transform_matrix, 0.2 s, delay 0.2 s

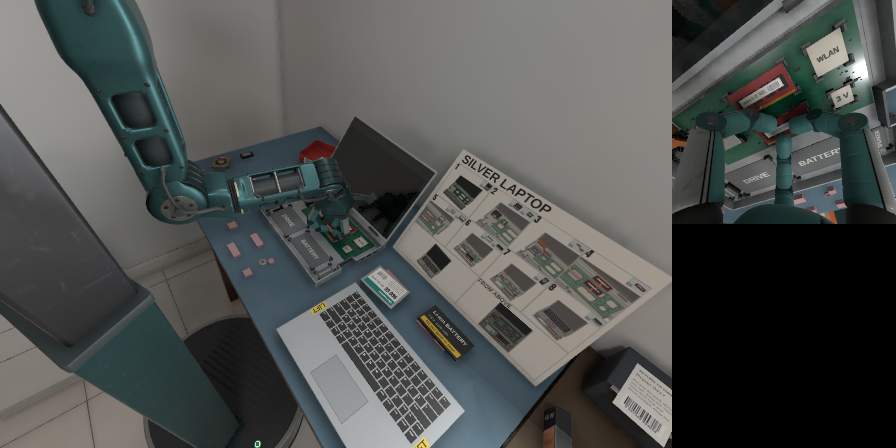R 358 -158 811, 0 0 -100, -100 -9 0, 15, tips 0 -18 137, 13 8 137, -13 7 137. Base. Camera -140 -401 1419, 63 29 -72, 49 -87 8
matrix: 0.090 -0.996 0.004 0.358 -0.996 -0.090 0.004 -0.158 -0.004 -0.004 -1.000 0.811; gripper: 0.015; thumb: 0.000 -0.018 0.137; index: 0.013 0.008 0.137; middle: -0.013 0.007 0.137
base: 0.000 0.000 0.000

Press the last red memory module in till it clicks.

matrix: 0.091 -0.996 0.002 0.357 -0.996 -0.091 0.003 -0.158 -0.002 -0.002 -1.000 0.792; gripper: 0.006; thumb: 0.000 -0.013 0.137; index: 0.010 0.005 0.137; middle: -0.009 0.005 0.137
